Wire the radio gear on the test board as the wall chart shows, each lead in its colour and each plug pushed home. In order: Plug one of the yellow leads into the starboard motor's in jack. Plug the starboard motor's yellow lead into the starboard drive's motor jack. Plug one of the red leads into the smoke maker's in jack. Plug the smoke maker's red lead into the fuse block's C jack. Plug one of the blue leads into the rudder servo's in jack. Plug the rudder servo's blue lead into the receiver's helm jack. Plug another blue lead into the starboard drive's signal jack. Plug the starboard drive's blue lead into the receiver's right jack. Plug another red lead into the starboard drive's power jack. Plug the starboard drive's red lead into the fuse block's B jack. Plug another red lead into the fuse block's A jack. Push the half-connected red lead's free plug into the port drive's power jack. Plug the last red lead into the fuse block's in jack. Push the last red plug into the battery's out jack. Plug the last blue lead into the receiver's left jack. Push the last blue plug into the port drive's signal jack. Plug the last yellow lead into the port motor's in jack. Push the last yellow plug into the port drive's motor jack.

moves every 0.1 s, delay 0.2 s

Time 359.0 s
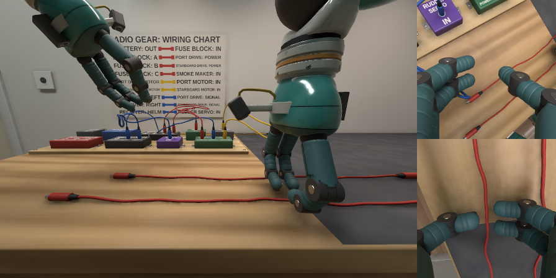C513 R526527291500600499510501600013t500484629i512515630m488515630e596446289 L465494317547582533578479441026t500522645i512479646m488479646e372445261 E500513

R500501500
Ri500500501
hold
Rt500504501i500496501m500496501
Rt500505500i500495500
Rm500495500
R500502499500500500500t500504500i500495500m500495500
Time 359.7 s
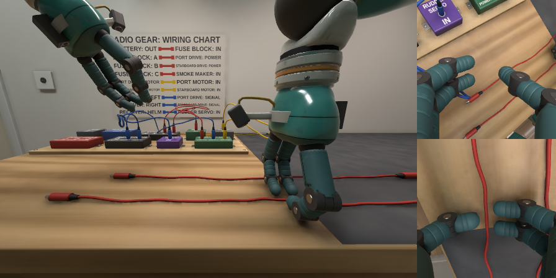C513 R526529291500600500510500600013t500484629i512515630m488515630e596447290 L465494317547582533578479441026t500522645i512479646m488479646e372445261 E500513

Rt500503500i500495500m500495500
Rt500503500m500495500
Rt500503500i500495500m500495500
Rt500504500i500495500m500495500
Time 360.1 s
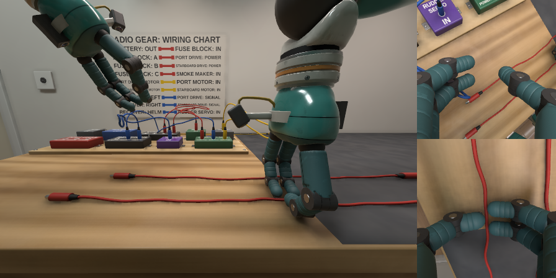C513 R526529291500600500510500600002t500490629i512509630m488509630e596447290 L465494317547582533578479441026t500522645i512479646m488479646e372445261 E500513

Rm500495500
Rt500504500i500495500m500495500
Rt500501499i500499499m500499499
Rt500503498i500497498m500497498
